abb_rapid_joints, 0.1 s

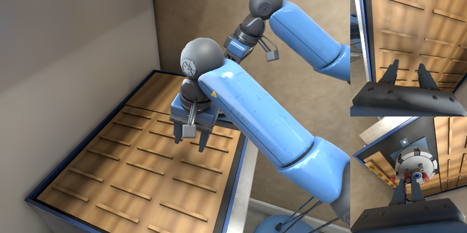R joints -23 4 123 -8 -107 20, 469 -81 127, 35 1 -94, 1 100 1, 18. L joints -4 -2 123 0 -113 -71, 426 189 81, 13 -1 -99, 96 25 13, 52. Torso joints 832. Base. Camera 208 501 476, 49 -59 -64, -80 -60 -6
T_ROB_R: MoveAbsJ [-23.2,3.9,122.7,-7.9,-107.3,20.0], vmax, fine, tool0;
T_ROB_R: g_MoveTo 17.8;
T_ROB_L: MoveAbsJ [-4.2,-2.0,122.6,0.2,-112.9,-71.2], vmax, fine, tool0;
T_ROB_L: g_MoveTo 51.5;
Set_torso [832.4];
Set_base [0.0,0.0,0.0];

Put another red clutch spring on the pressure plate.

T_ROB_R: MoveAbsJ [-23.1,3.4,122.1,-7.8,-106.3,20.0], vmax, fine, tool0;
T_ROB_R: g_MoveTo 11.7;
Set_base [0.0,0.1,0.0];
